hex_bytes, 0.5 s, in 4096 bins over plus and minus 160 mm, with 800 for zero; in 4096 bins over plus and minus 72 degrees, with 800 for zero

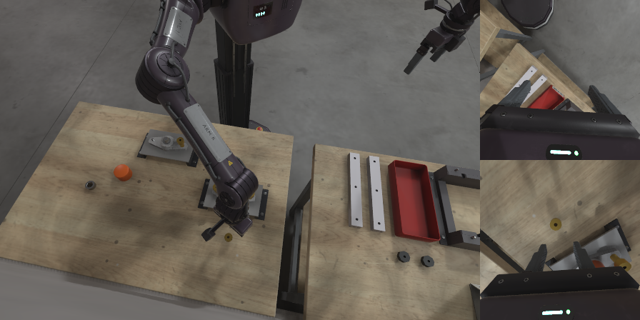R -12 795 183, 0 100 0, -75 0 66, 50. L 588 546 637, 0 100 0, 88 0 48, 110. Base. Camera 896, 1 89 46, 100 -1 0

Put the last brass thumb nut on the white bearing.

9A17D18C57FA7FD6F28C28007FC7FE800800800000800800800
